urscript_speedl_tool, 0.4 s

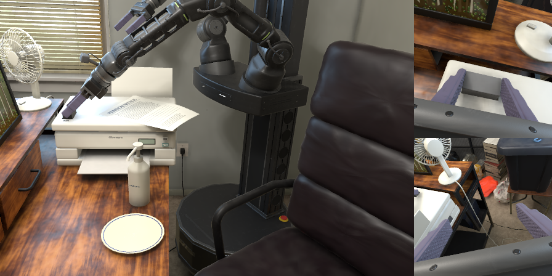R -342 299 1693, -64 61 -47, -57 4 82, 110. L -429 476 1193, -70 71 -7, -9 0 100, 59. Camera 656, 2 42 91, 100 -5 0

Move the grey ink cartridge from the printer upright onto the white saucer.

speedl(in_tool([-0.001, 0.000, -0.001, 0.00, 0.00, 0.00]), a=5) # right
rq_move(0) # right
speedl(in_tool([0.066, 0.000, -0.067, 0.00, -0.01, 0.00]), a=5) # left
rq_move(132) # left
